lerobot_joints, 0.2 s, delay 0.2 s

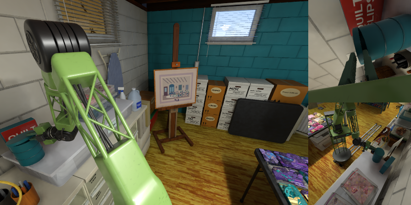R joints -6 33 123 136 59 -73, 872 230 1231, 71 67 -21, -16 -15 -98, 19. Torso joints 744. Camera 6 131 1698, 65 -63 -43, -70 -72 0
{"j1.pos": -6.1, "j2.pos": 32.5, "j3.pos": 122.9, "j4.pos": 136.3, "j5.pos": 58.8, "j6.pos": -72.8, "grip.pos": 18, "t1.pos": 744.3}

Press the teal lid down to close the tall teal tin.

{"j1.pos": -5.2, "j2.pos": 30.9, "j3.pos": 124.2, "j4.pos": 134.7, "j5.pos": 57.3, "j6.pos": -72.0, "grip.pos": 0, "t1.pos": 744.4}
